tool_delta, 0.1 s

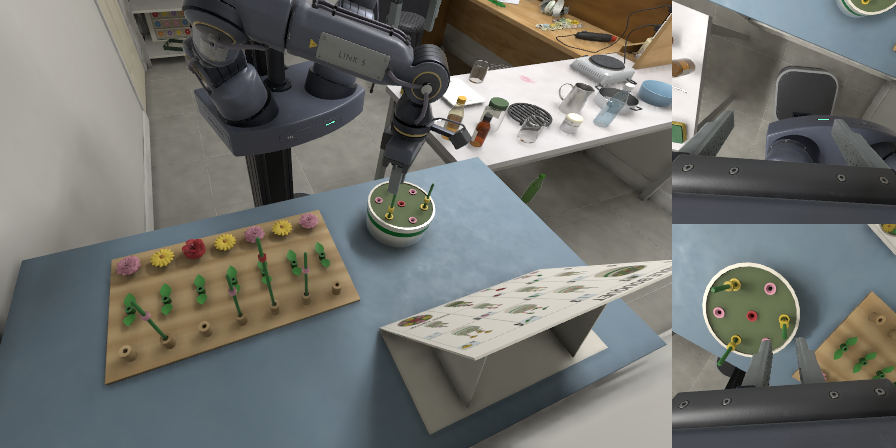R 151 451 496, 0 100 -1, -46 -1 -89, 26. L 192 281 840, 0 100 0, -81 0 -59, 110. Camera 632, 4 76 64, 100 -6 0

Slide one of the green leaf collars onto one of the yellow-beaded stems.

R482493496500500514509 L500500500500500500500
